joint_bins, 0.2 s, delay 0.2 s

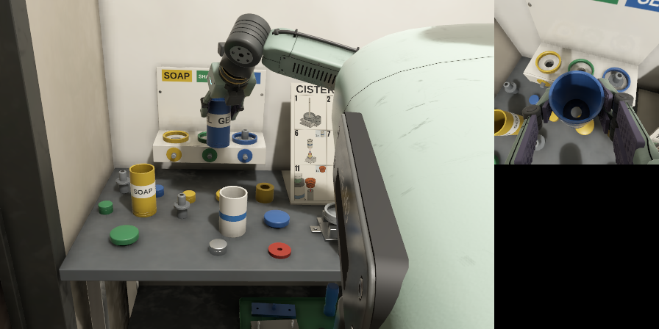R joints 10 109 -77 91 73 -77 -122, 777 404 228, 61 33 -72, 47 -88 0, 52. Torso joints 575. Camera -146 216 518, 90 11 -41, 14 -99 4

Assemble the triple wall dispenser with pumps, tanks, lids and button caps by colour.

125 126 127 104 127 130 112 85 128
